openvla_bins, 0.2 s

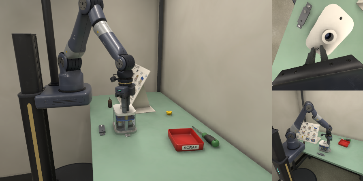R -50 90 922, 0 96 26, 43 -24 87, 18. Base. Camera 1276, 0 -96 -27

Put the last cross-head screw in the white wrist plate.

123 111 125 128 120 126 42 128 128 128
